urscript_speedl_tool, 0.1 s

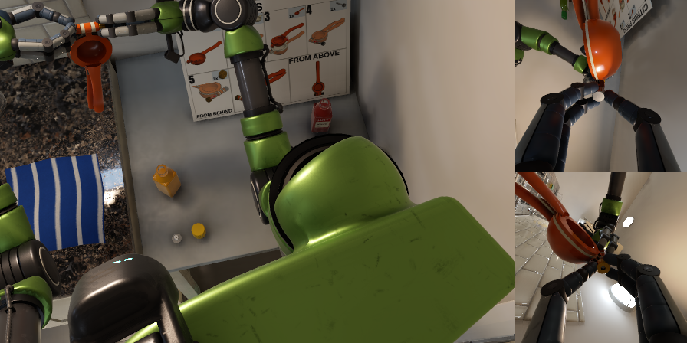R -273 861 579, -90 -28 -34, 43 -72 -54, 8, tips 0 -13 145, 12 12 146, -12 12 146. L -332 839 560, 92 25 30, -31 -1 95, 4, tips 0 11 145, 12 -12 145, -12 -8 146. Base. Camera 1347, 0 94 33, 100 0 0

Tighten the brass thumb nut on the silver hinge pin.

speedl(in_tool([0.000, 0.000, 0.000, 0.00, 0.00, 0.00]), a=5) # right
rq_move(255) # right
set_thumb([0.000, -0.040, 0.015]) # right
set_index([0.000, 0.034, 0.009]) # right
set_middle([0.000, 0.027, 0.012]) # right
speedl(in_tool([0.000, 0.000, 0.000, 0.00, 0.00, 0.00]), a=5) # left
rq_move(255) # left
set_thumb([0.000, 0.000, 0.000]) # left
set_index([0.000, 0.000, 0.000]) # left
set_middle([0.000, 0.000, 0.000]) # left
set_base([0.000, 0.000, 0.00])
